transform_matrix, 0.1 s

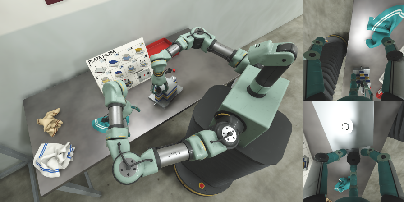R 475 57 127, 0 -1 -100, -75 66 -1, 42, tips 0 -29 147, 25 15 147, -25 15 147. L 448 362 210, 0 0 -100, 93 38 0, 142, tips 0 82 147, 71 -41 147, -71 -41 147. Base. Camera 83 548 913, 39 -41 -82, -77 -63 -5
right matrix: -0.663 -0.749 0.003 0.475 -0.749 0.663 -0.008 0.057 0.004 -0.008 -1.000 0.127; gripper: 0.042; thumb: 0.000 -0.029 0.147; index: 0.025 0.015 0.147; middle: -0.025 0.015 0.147
left matrix: -0.378 0.926 0.000 0.448 0.926 0.378 -0.002 0.362 -0.002 -0.001 -1.000 0.210; gripper: 0.142; thumb: 0.000 0.082 0.147; index: 0.071 -0.041 0.147; middle: -0.071 -0.041 0.147
base: 0.000 0.000 0.000

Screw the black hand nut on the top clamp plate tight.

right matrix: -0.343 -0.939 0.005 0.474 -0.939 0.343 -0.008 0.057 0.006 -0.007 -1.000 0.128; thumb: 0.000 -0.028 0.146
